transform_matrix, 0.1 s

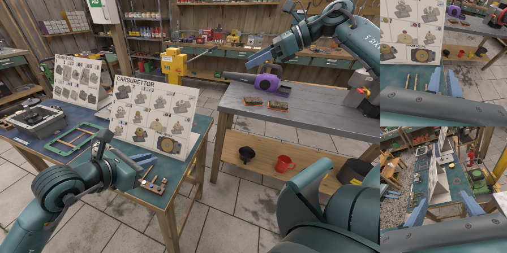R 470 -473 374, 64 52 -57, 62 -78 -2, 74. L 419 -86 167, 35 -81 -47, -92 -40 1, 16. Base. Camera 105 -42 512, 69 -39 -61, -49 -87 0
right matrix: 0.451 0.625 0.637 0.470 0.343 -0.781 0.522 -0.473 0.824 -0.017 -0.566 0.374; gripper: 0.074
left matrix: 0.198 -0.915 0.351 0.419 -0.424 -0.403 -0.811 -0.086 0.884 0.011 -0.468 0.167; gripper: 0.016
base: 0.000 0.000 0.000

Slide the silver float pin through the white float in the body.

right matrix: 0.451 0.625 0.637 0.470 0.343 -0.781 0.522 -0.473 0.824 -0.017 -0.567 0.374
left matrix: 0.188 -0.915 0.356 0.419 -0.410 -0.403 -0.818 -0.087 0.893 0.008 -0.451 0.159
